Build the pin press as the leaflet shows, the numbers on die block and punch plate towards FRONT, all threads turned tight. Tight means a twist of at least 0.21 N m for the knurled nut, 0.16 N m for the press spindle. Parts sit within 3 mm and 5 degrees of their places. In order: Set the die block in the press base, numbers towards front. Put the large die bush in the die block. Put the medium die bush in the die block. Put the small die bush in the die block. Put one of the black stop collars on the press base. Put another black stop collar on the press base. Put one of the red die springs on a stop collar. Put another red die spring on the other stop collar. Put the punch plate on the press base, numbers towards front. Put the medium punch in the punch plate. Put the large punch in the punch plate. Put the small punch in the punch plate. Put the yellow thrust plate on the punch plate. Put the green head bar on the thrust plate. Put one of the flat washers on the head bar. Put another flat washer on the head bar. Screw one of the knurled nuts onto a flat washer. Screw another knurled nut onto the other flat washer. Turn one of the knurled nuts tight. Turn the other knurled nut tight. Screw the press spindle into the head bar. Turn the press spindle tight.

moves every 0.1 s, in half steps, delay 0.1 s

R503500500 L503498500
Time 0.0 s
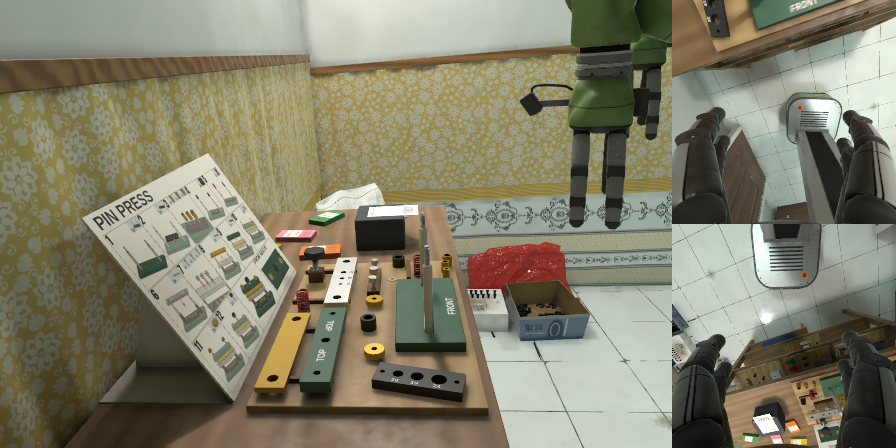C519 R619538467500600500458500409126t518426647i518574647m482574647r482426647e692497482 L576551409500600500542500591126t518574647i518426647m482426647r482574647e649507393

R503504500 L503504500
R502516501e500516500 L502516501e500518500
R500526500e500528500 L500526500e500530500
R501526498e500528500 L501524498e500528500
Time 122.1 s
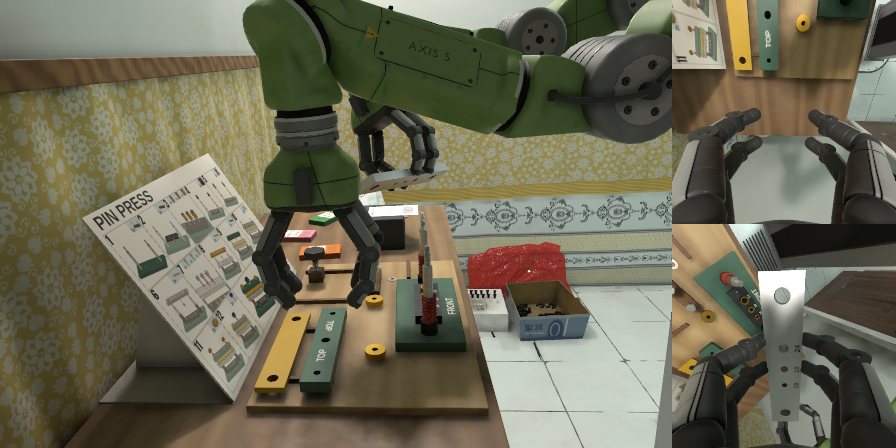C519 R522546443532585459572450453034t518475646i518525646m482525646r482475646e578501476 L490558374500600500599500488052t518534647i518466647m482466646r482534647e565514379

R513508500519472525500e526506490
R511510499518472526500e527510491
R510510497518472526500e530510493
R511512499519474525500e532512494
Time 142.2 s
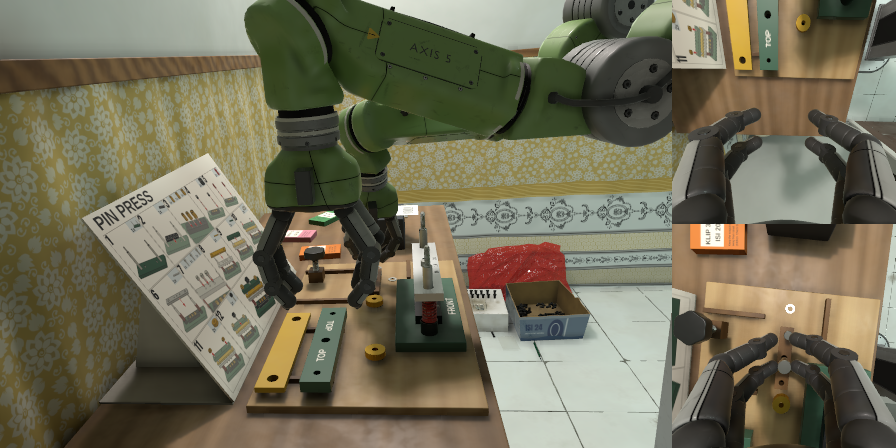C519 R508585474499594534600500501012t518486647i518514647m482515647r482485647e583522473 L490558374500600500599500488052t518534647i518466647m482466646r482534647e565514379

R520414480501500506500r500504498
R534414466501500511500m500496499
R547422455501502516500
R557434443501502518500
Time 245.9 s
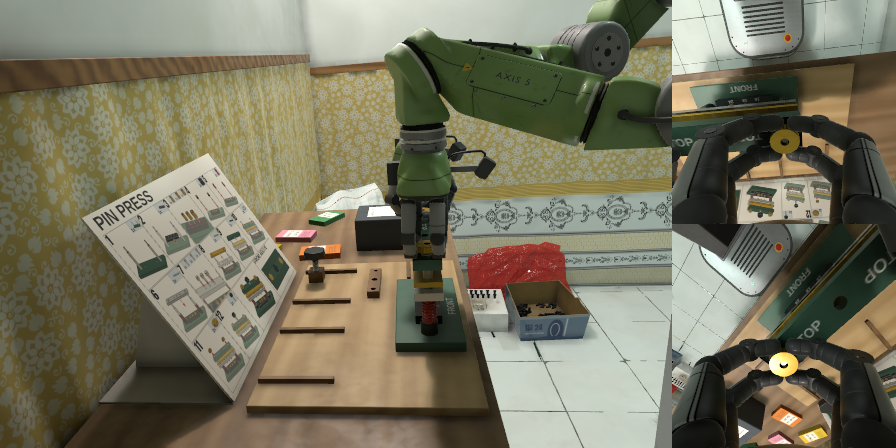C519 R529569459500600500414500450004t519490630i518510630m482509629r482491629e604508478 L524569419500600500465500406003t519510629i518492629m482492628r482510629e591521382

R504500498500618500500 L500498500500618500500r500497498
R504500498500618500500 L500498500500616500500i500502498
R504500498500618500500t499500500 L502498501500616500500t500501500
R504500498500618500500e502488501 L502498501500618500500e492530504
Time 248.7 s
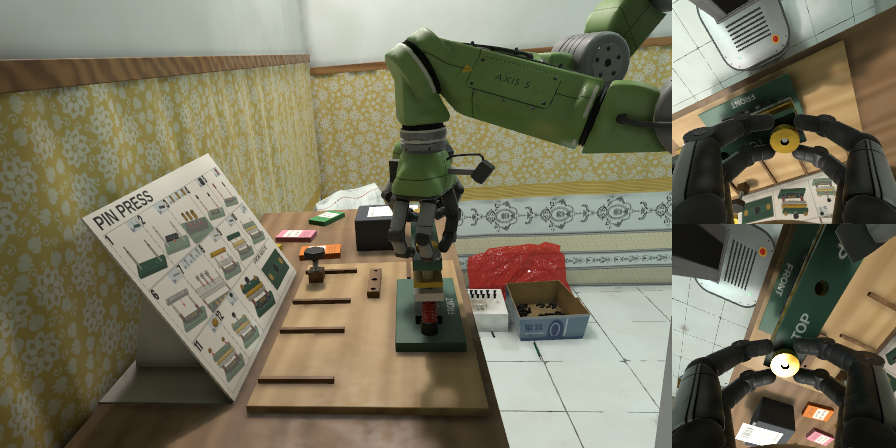C519 R530569458500600500409500459019t518483630i518517630m482517631r482483630e604513478 L524569419500600500456500410018t519517631i518483631m482483631r482517631e590522382

R503498500500390500500 L501498498500390500500
R501498498500390500500 L503498500500390500500
R501500498502390501500e497506500 L503498500502390501500e504490498
R503500500502390501500 L503500500500390503500
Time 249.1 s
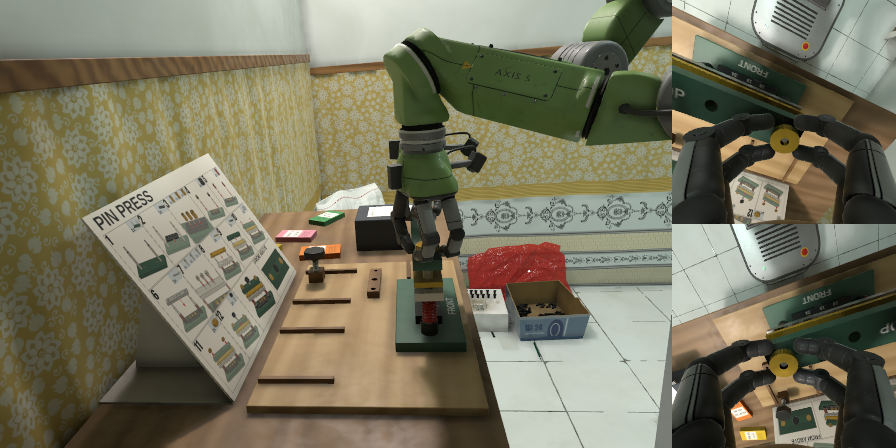C519 R530569458500600500469500405019t518483630i518517630m482517631r482483630e604516478 L524569419500600500536500407018t519517631i518483631m482483631r482517631e591518382

R503498500500392500500 L502500501499392502500
R500498500500392500500 L502498501500392500500
R502500501501390498500 L500498500502390501500
R502498501502390501500 L501500498502390501500
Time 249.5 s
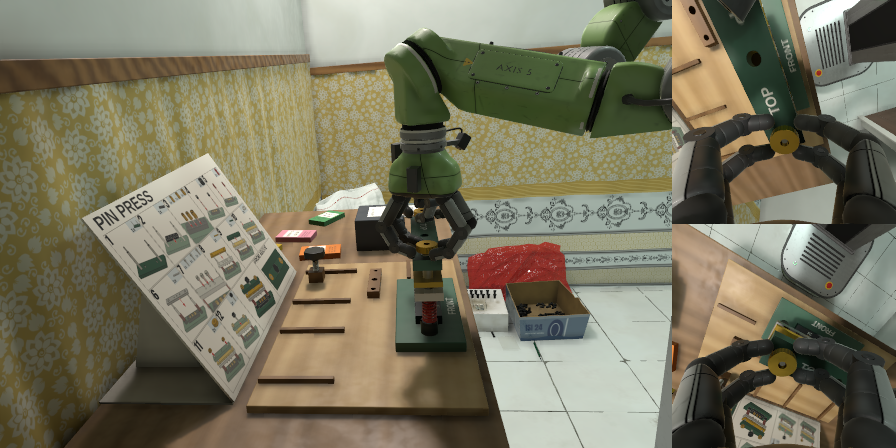C519 R530569458500600500549500413019t518483630i518517630m482517631r482483630e603518478 L524569419500600499593500463018t519517631i518483631m482483631r482517631e591515382

R503498500500390500500 L503498500500392500500
R503500500500392500500e496504499 L503498500500392500500e500490500
R503500500500392500500 L503500500500390500500
R501498498500390500500 L503500500500390500500
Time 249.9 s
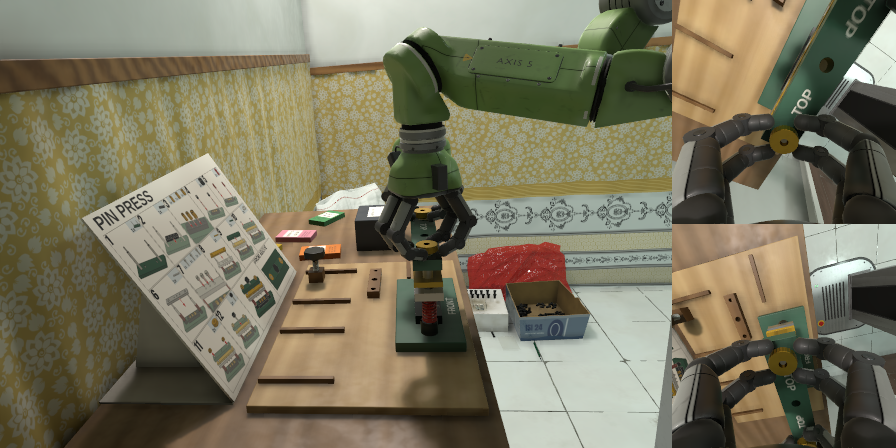C519 R530569458500600500597500477019t518483630i518517630m482517631r482483630e603520478 L524569419500600500590500544018t519517631i518483631m482483631r482517631e591511382

R501498498502390501500t500503500i500497500m500497500r500502500 L503498500499390502500t500497500i500503500m500503500r500497500
R503500500502390501500t500505500i500495500m500495500r500505500e500506500 L501498498499390502500t500495500i500505500m500505500r500495500e501498498
R502498501500398500500m500495500 L502498501502398501500m500505500r500495500
R502498501500438500500t500504500i500495500m500495500r500505500 L502500501502438501500t500496500i500505500m500504500r500495500
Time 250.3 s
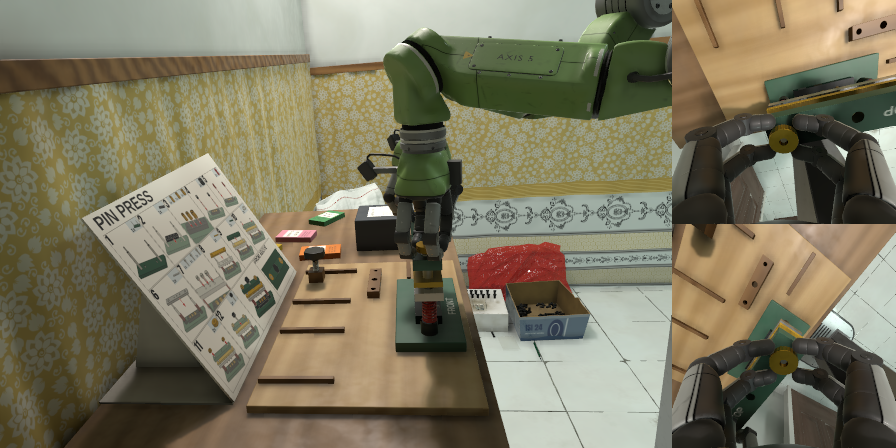C519 R530569458500600500583500556014t518485630i518515630m482515631r482485630e602522478 L524569419500600499528501596014t519514631i518485631m482485631r482515631e592509382

R503498500500478500500t500501499i500496498m500496497r500504498 L503500500500478500500t500500499i500503499m500503499r500497499
R503500500t500506495i500488492m500488492r500511493 L503498500t500497497i500508496m500509495r500492495
Lt500496496i500508495m500509494r500492494
Rt500505497i500491495m500493496r500507496 Li500507496m500507496r500493496
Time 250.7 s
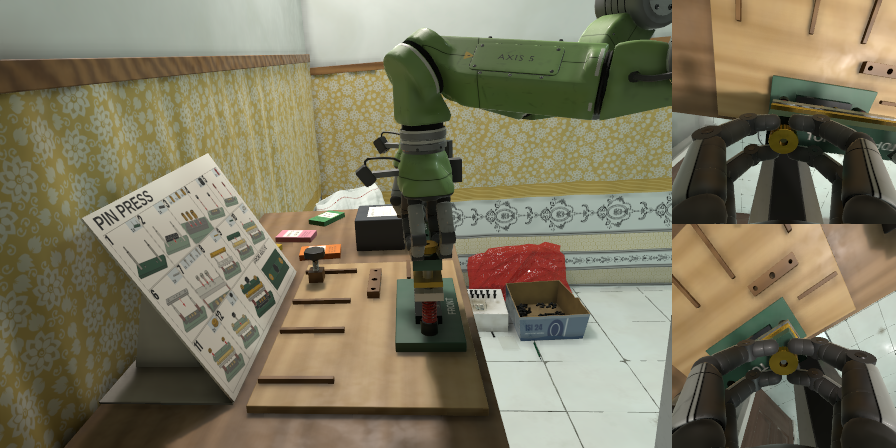C519 R530569459500600500563500578007t518488629i518511629m482509628r482491628e602523478 L524569419500600500500500600007t519512630i518489630m482489630r482511630e592508382

Rt500506498i500491497m500493498r500508497 Lt500496499i500507497m500506497r500493497
R502494497i500492497m500494498r500507497 Lt500498500i500506497m500505498r500494498
Ri500493498r500506498 Li500505498r500495498
Rt500504498m500495498r500505498e494534498 Lt500499500i500504498m500503499r500496498
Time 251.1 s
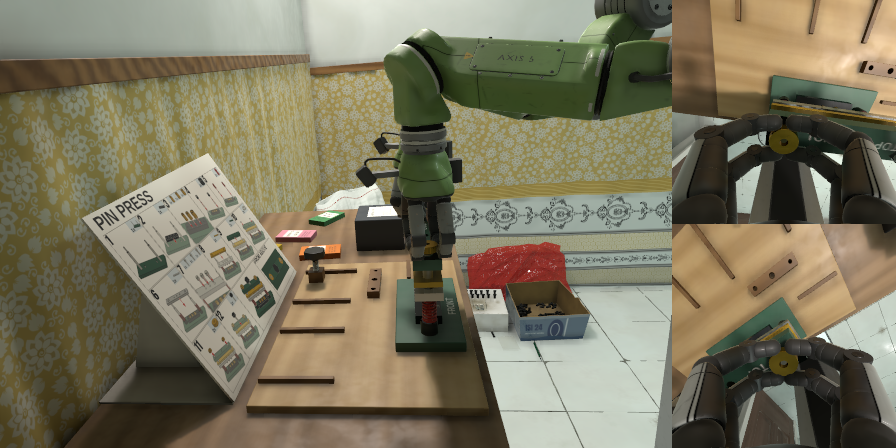C519 R530569459500600500564500577003t518490629i518509629m482507628r482493628e602523478 L524570419500600500500500600003t519509629i518490629m482492629r482509629e592508382

Ri500494497r500504498 Li500503498r500497498
Rt500503499i500495498m500497499r500502499 Lt499500500i500503498m500502499
Rt500502499i500496498m500498499r500501499 Li500502499r500498499
R504498498500526500500t500501500i500498499m500499500r500499500 L502498501500526500500t500501500i500501499m500501499r500499499
R504498498500574500500i500499499m500500501 L502500501500574500500m500501500e499518502
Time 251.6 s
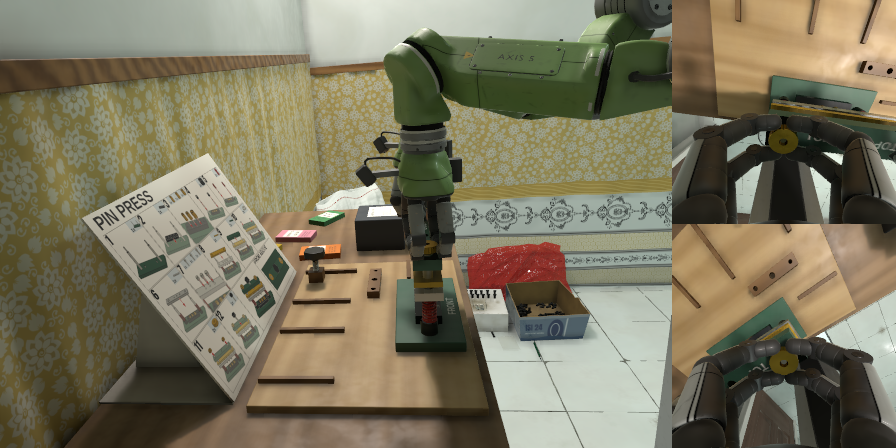C519 R530569458500600500565500576004t518489630i518510630m482508629r482492629e602523478 L524569419500600500502500600004t518510629i518489630m482491630r482509630e592508382

R502500497499608502500t500501499r500499500 L500500500500608500500
R502500497499618502500i500499499m500501500 L500500500500618500500i500503499m500502499
R504500498500620500500t500501499 L502500501500618500500t500499500m500503499r500497499
R503500500500620500500m500500499 L502500501500620500500i500504498m500503498r500496498
